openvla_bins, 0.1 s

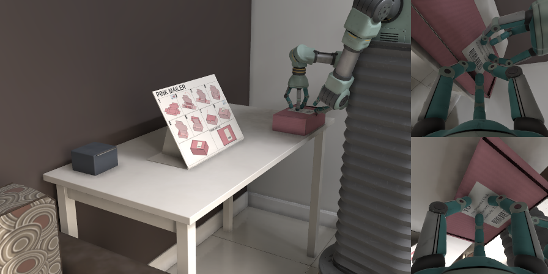R 422 -141 2198, -1 95 30, 84 17 -52, 36, tips 0 -26 146, 23 13 147, -23 13 147. L 505 -134 2145, -74 30 60, -39 -92 -2, 17, tips 0 17 147, 14 -8 147, -15 -8 146. Base. Camera 1373, 0 -95 -30

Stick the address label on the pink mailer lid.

128 128 128 128 128 128 71 128 128 128 128 128 128 128 128 128 129 128 128 128 128 128 32 128 128 128 128 128 128 128 128 128 128 128 128
